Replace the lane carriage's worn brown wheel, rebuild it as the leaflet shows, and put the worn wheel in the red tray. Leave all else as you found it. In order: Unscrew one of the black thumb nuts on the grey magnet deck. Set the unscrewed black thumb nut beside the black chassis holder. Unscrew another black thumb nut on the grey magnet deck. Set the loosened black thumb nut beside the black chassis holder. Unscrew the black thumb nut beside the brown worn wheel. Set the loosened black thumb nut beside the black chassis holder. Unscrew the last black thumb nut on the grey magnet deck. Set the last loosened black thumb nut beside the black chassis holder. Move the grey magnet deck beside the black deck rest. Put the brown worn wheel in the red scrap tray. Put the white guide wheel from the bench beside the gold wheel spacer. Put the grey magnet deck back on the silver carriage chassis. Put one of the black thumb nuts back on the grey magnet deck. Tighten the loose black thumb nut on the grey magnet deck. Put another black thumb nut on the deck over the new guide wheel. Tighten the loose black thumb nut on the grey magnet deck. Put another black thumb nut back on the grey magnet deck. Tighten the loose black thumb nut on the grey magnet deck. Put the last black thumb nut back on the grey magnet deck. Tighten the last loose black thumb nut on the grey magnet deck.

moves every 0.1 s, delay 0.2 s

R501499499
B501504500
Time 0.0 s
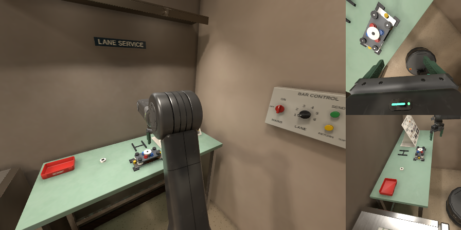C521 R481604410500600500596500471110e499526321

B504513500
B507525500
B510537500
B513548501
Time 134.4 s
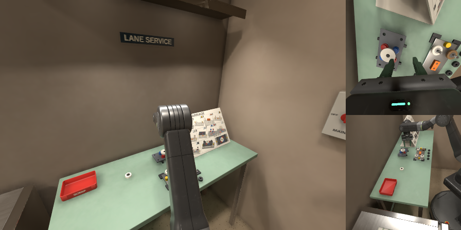C521 R499631433499600501587501451046e503538344

R538500464499459499500
R537500464499459499500
R536501466500461500500
R530507471500468500500
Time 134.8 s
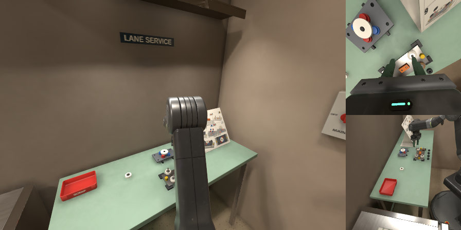C521 R516630416500600500599500510046e510529332

R521516479500477499500
R511526489500488499500
R503531497
R500524500
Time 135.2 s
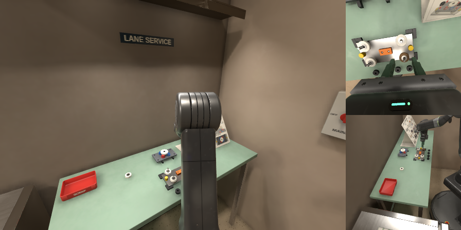C521 R527635405500600501586500551046e513527329

R500513499500500500460
R500505498500500500460
R500501499500500500460
R500499500500500500460
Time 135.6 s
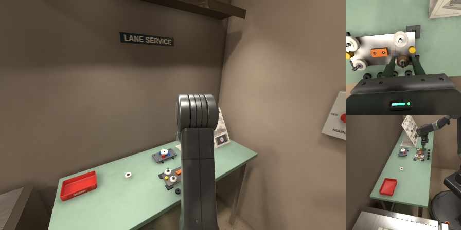C521 R527645405500600500586500552046e513529332

R500499500500500500490
R500499499500500500490
R500499499501500500490
hold
R500499499500500500500
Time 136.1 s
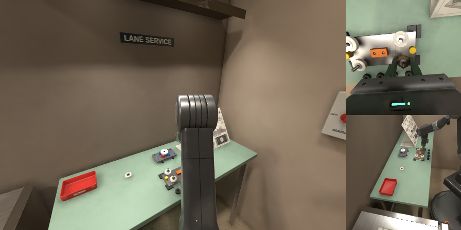C521 R527646407500600500585500552035e513531334

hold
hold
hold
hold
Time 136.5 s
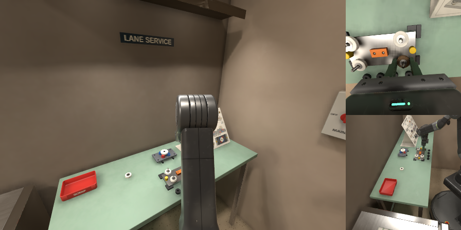C521 R527645405500600500586500552035e513529333

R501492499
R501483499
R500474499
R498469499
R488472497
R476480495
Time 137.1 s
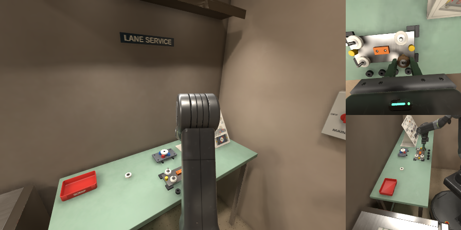C521 R527637405500600500586500552035e513527327

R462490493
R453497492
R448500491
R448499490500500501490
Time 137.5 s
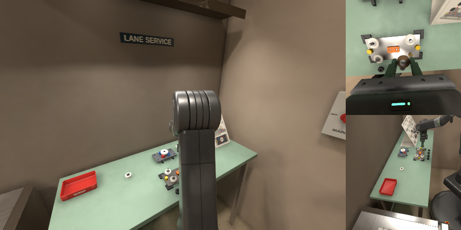C521 R514630403500600500586500552035e508525322

R448499490500500501490
R448499491500500500490
R448499491
R449499491500500501500
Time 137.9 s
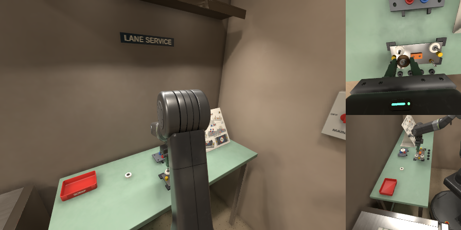C521 R491631401500600500585500552035e501526321

R449499491
R449500491
R448500491
R449499490
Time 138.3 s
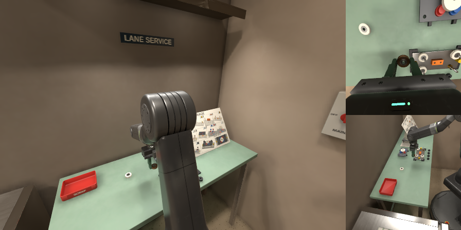C521 R468631397500600500586499552035e493527321

R449499490
R449499491
R449499491
R449499491
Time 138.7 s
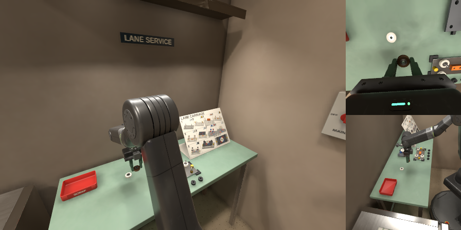C521 R445631394500600500585499552035e483530321

R449500491
R449500491
R448499491
R449499491
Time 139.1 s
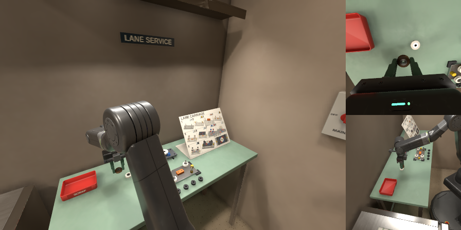C521 R422631390500600500586499552035e471535322

R449499491
R449499491
R449500491
R451500491
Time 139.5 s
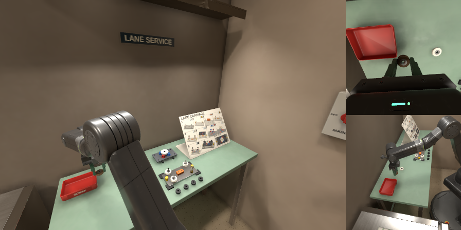C521 R400631386500600500585499552035e459543323

R460499493
R472499495
R486499497
hold
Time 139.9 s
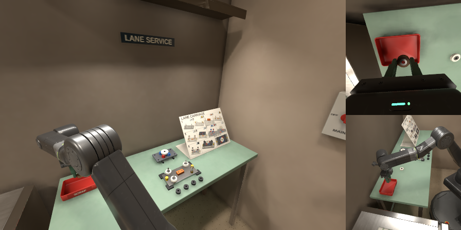C521 R380631383500600500585499552035e448552323

hold
hold
hold
hold
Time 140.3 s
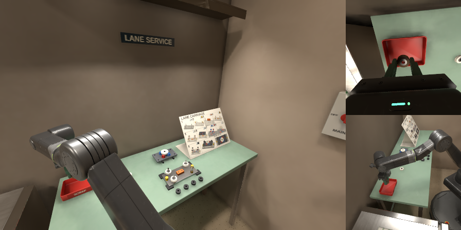C521 R378631383500600500585500552035e447553323

hold
hold
R501499501
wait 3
R502507501
R503516503
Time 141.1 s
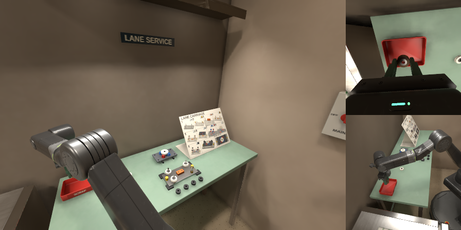C521 R378631383500600500585500552035e447553324

R503526504
R503532504
R502531502
R502527500
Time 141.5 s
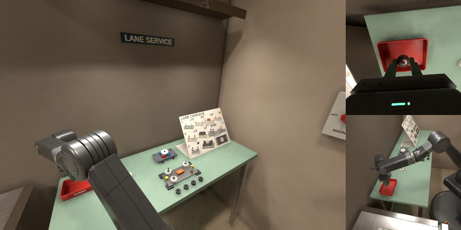C521 R379642385500600500586500552035e445556326

R501518499
R500509500500500500515
hold
hold
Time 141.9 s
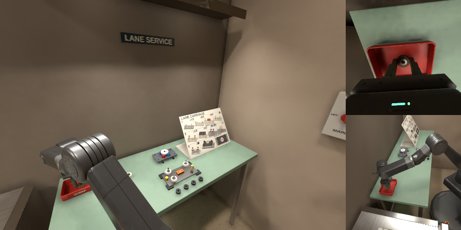C521 R379650385500600500585500552035e444558327

hold
hold
R501499499
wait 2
R501490500
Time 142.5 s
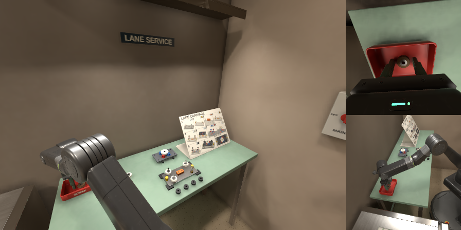C521 R379650385500600500586500552050e443559327

R501479500
R501468499
R503462500
R511466503
R522475507
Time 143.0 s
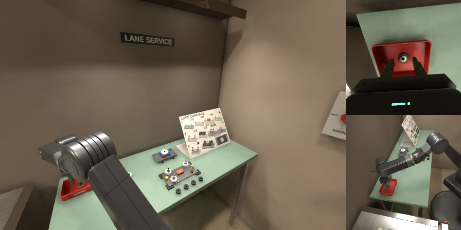C521 R379640385500600500585500552050e446555325

R535487511
R546495514
R550499515
R550499516
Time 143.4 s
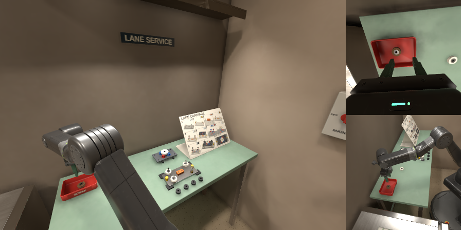C521 R390632389500600500585500552050e456547326

R550499516
R551499515500500500500
R551500515
R549501515
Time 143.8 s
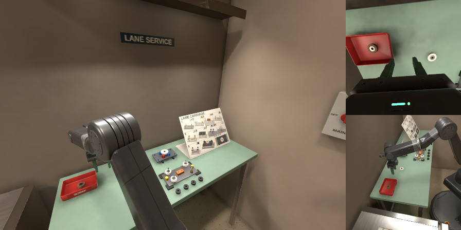C521 R412632396500600500585500552050e467540327

R542506513
R533512510
R518517505
R506518501
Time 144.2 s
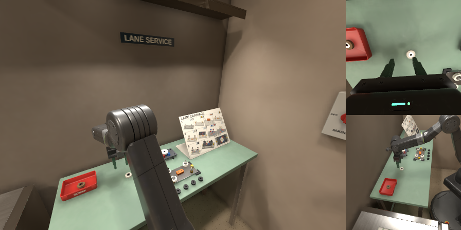C521 R432634402499600500585501552050e475537329

R501511499
hold
hold
hold
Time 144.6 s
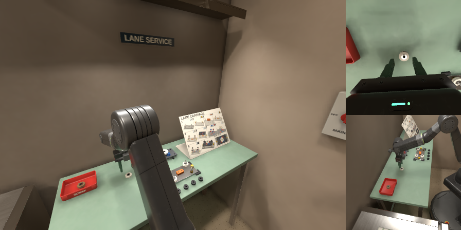C521 R435640403500600500585500552050e475538331

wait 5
R501506498
R503514497
R503521498
R503524498
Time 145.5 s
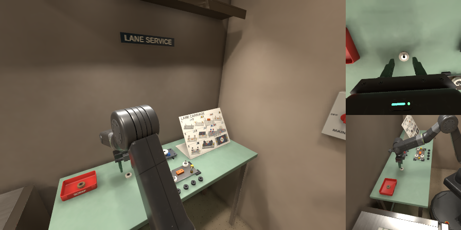C521 R435642403500600500585500552050e474539332

R502519499
R501511499
R501504499
hold
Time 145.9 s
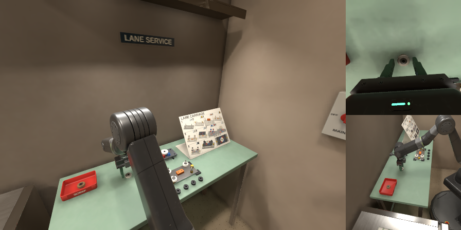C521 R436651402500600500585500552050e472541334

hold
R500499499500500500460
R500499499500500500460
R500499499500500500460
hold
R501499500501500500460
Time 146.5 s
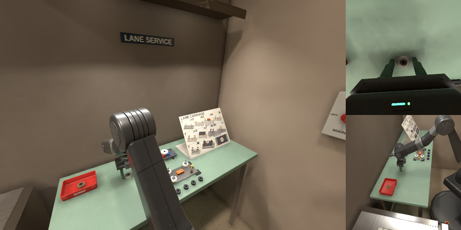C521 R436651402500600500585500552050e472541334

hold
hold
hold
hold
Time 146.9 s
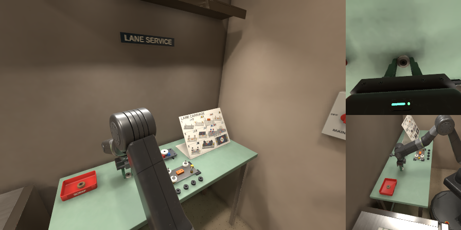C521 R436651402500600501586500552035e472541334

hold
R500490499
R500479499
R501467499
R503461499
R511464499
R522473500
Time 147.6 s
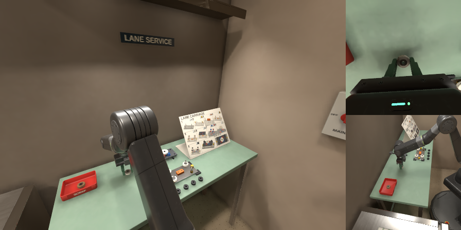C521 R436641402500600501585500552035e476537330

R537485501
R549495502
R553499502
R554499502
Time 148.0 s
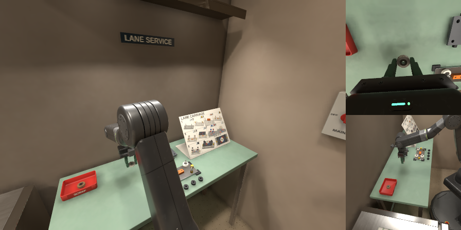C521 R448631403500600501585500552035e485532326

R554499502
R554500502
R554500502
R554499502
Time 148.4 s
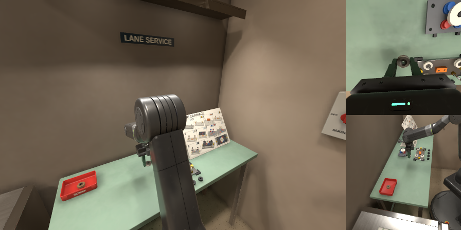C521 R471631404499600500585500552035e495528325

R554499502
R554499502
R554499502
R554499502
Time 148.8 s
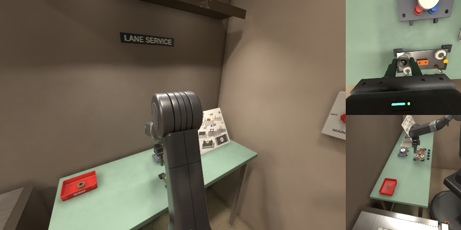C521 R494632405499600500585500552035e504527325

R553500502
R551501502
R539502501
R524503501
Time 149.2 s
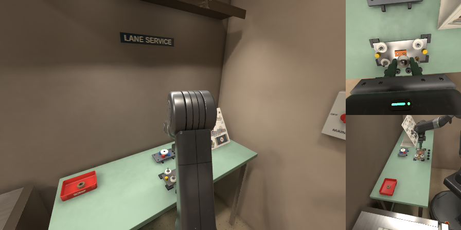C521 R518632406499600500585500552035e512527326

R511502500
hold
hold
hold
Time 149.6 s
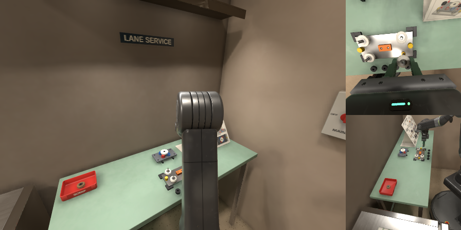C521 R527632405500600500586500552035e514526326

hold
R500504499
R500509498499500500500
R500511498
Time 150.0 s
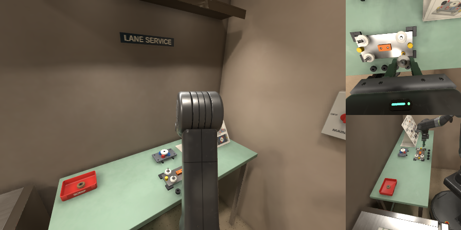C521 R527632405500600501586500552035e514526326

R500511499
R500508499
R500504499
R500501499
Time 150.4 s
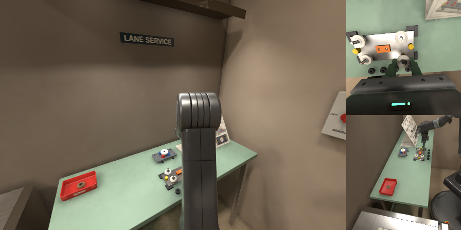C521 R527637405500600499586500552035e514527329

hold
hold
R500502499
R500506499
R500507499
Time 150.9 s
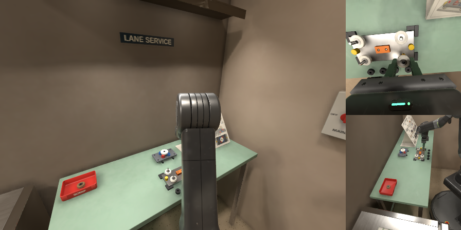C521 R527638405500600500586500552035e514528329

R500506499
R500504499
hold
hold
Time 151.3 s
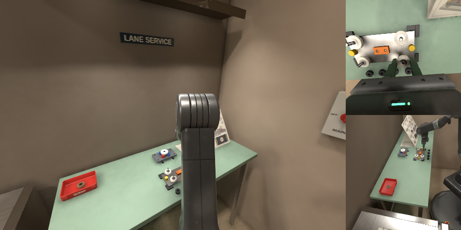C521 R527641405500600499586500552035e513528331

hold
R500503499
R500507499
R500509499
R500508499501500500511
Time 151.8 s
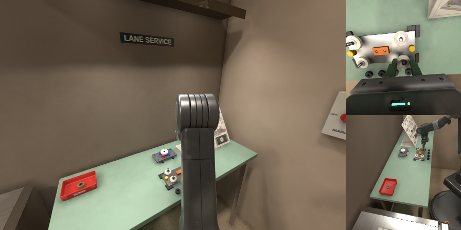C521 R527642405500600500586500552035e513529332

hold
hold
hold
hold
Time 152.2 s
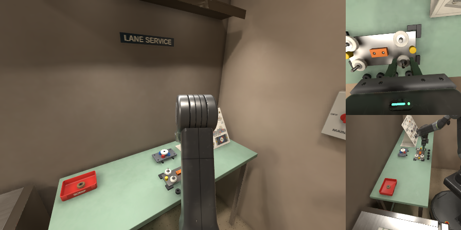C521 R527645405500600500586500552044e513529333

hold
R500491499
R500481499
R499471500500501500500
R496466502500505500540
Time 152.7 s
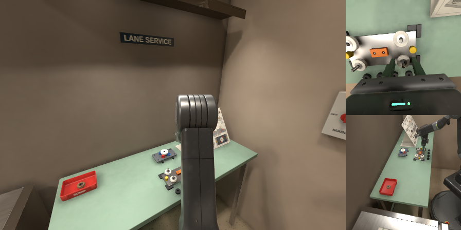C521 R527643405500600500586500552046e513528331

R485474511500515500540
R474486520500525500540
R467495527499533500540
R464498530500537501530
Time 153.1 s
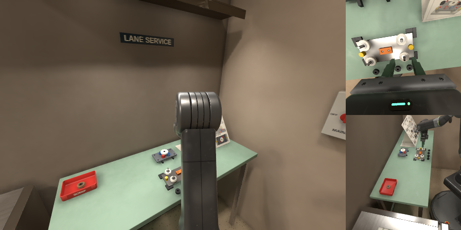C521 R522631408500600500593500537065e511527329

R462499531500538501500
R462499530500538500500
R462500530500538500500
R462500530501538500500
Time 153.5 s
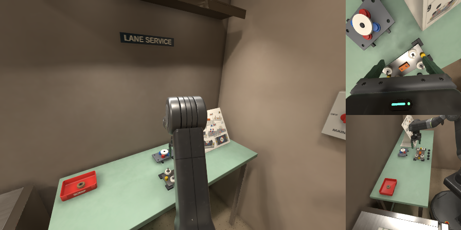C521 R507630422500600499599500483106e504534339

R463499530501539501500
R464499529501537501500
R471499524500530500500
R479499517500522500500
